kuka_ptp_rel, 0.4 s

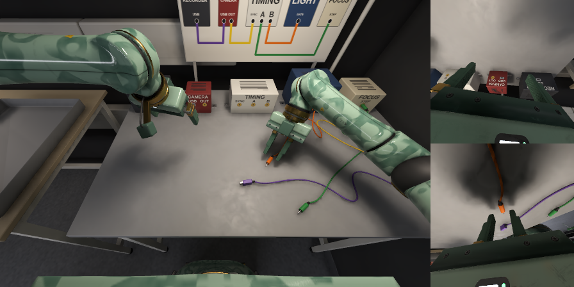R joints 63 37 -52 89 144 -136 -43, 453 -183 39, -41 32 -85, -62 -78 0, 32. L joints 113 38 -99 121 101 -89 97, 496 112 158, 41 -10 -90, 26 97 1, 110. Torso joints 285. Base. Head 0 52. Camera 163 0 463, 61 0 -79, 0 -100 0

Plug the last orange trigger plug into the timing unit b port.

R: PTP_REL {A1 -1.82, A2 0.06, A3 0.91, A4 0.38, A5 -1.77, A6 1.13, A7 -0.81}
